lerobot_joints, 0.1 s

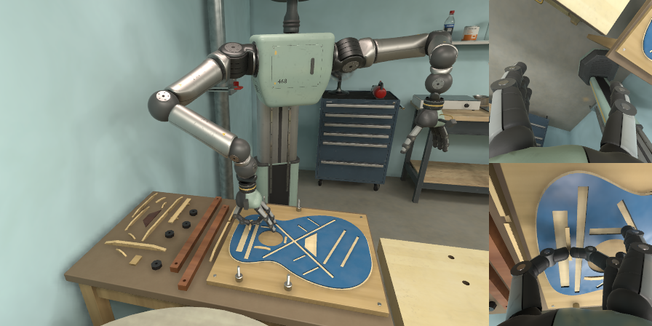R joints 63 53 -102 111 -60 -26 72, 382 -236 43, 1 6 -100, 34 94 6, 0, tips 0 -11 129, 23 82 143, 0 6 131, -23 84 143. L joints 133 81 -137 126 -84 3 -137, 371 414 276, -1 1 -100, 0 -100 -1, 126, tips 0 76 145, 23 -74 147, 0 -74 147, -23 -74 147. Torso joints 929. Base. Camera 1226 -391 670, -90 15 -41, 17 98 -3
{"right_j1.pos": 62.9, "right_j2.pos": 52.8, "right_j3.pos": -101.6, "right_j4.pos": 111.3, "right_j5.pos": -60.0, "right_j6.pos": -25.7, "right_j7.pos": 72.3, "right_grip.pos": 0, "right_thumb_x.pos": 0.0, "right_thumb_y.pos": -11.3, "right_thumb_z.pos": 129.3, "right_index_x.pos": 23.0, "right_index_y.pos": 81.8, "right_index_z.pos": 142.6, "right_middle_x.pos": 0.0, "right_middle_y.pos": 6.4, "right_middle_z.pos": 130.8, "right_ring_x.pos": -23.0, "right_ring_y.pos": 83.6, "right_ring_z.pos": 142.7, "left_j1.pos": 133.3, "left_j2.pos": 80.8, "left_j3.pos": -136.8, "left_j4.pos": 126.5, "left_j5.pos": -83.7, "left_j6.pos": 2.7, "left_j7.pos": -136.9, "left_grip.pos": 100, "left_thumb_x.pos": 0.0, "left_thumb_y.pos": 75.7, "left_thumb_z.pos": 144.9, "left_index_x.pos": 23.0, "left_index_y.pos": -74.1, "left_index_z.pos": 146.5, "left_middle_x.pos": 0.0, "left_middle_y.pos": -74.1, "left_middle_z.pos": 146.5, "left_ring_x.pos": -23.0, "left_ring_y.pos": -74.1, "left_ring_z.pos": 146.5, "t1.pos": 928.9, "forward.pos": 0.0, "left.pos": 0.0, "turn_left.pos": 0.0}

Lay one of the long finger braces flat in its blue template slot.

{"right_j1.pos": 64.4, "right_j2.pos": 45.7, "right_j3.pos": -99.7, "right_j4.pos": 103.8, "right_j5.pos": -62.3, "right_j6.pos": -23.7, "right_j7.pos": 84.1, "right_grip.pos": 0, "right_thumb_x.pos": 0.0, "right_thumb_y.pos": -7.0, "right_thumb_z.pos": 126.6, "right_index_x.pos": 23.0, "right_index_y.pos": 81.9, "right_index_z.pos": 142.6, "right_middle_x.pos": 0.0, "right_middle_y.pos": 0.5, "right_middle_z.pos": 127.6, "right_ring_x.pos": -23.0, "right_ring_y.pos": 83.7, "right_ring_z.pos": 142.6, "left_j1.pos": 133.4, "left_j2.pos": 80.8, "left_j3.pos": -136.8, "left_j4.pos": 126.5, "left_j5.pos": -83.7, "left_j6.pos": 2.8, "left_j7.pos": -136.9, "left_grip.pos": 100, "left_thumb_x.pos": 0.0, "left_thumb_y.pos": 75.8, "left_thumb_z.pos": 144.9, "left_index_x.pos": 23.0, "left_index_y.pos": -74.1, "left_index_z.pos": 146.5, "left_middle_x.pos": 0.0, "left_middle_y.pos": -74.1, "left_middle_z.pos": 146.5, "left_ring_x.pos": -23.0, "left_ring_y.pos": -74.1, "left_ring_z.pos": 146.5, "t1.pos": 928.7, "forward.pos": 0.1, "left.pos": 0.1, "turn_left.pos": 0.0}
